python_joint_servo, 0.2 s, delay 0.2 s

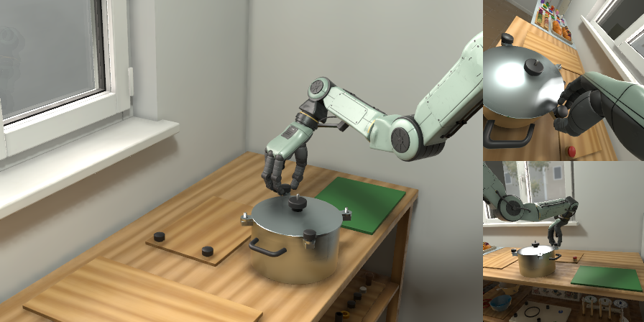R joints 13 31 67 37 -97 -87, 660 -6 938, 1 -1 -100, 19 98 0, 32, tips 19 31 149, 31 81 150, 8 82 150, -13 49 79. Torso joints 770. Base. Camera -448 1210 1662, 67 -64 -37, -68 -73 2
arm.servo_j([0.221, 0.548, 1.164, 0.647, -1.691, -1.512])
arm.gripper.move(0.032)
arm.move_thumb(0.019, 0.031, 0.149)
arm.move_index(0.031, 0.081, 0.150)
arm.move_middle(0.008, 0.082, 0.150)
arm.move_ring(-0.013, 0.049, 0.079)
torso.move(0.770)
base.move(0.000, 0.000, 0.000)

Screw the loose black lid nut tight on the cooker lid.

arm.servo_j([0.178, 0.765, 0.771, 0.576, -1.838, -2.019])
arm.gripper.move(0.031)
arm.move_middle(0.008, 0.081, 0.150)
arm.move_ring(-0.014, 0.049, 0.079)
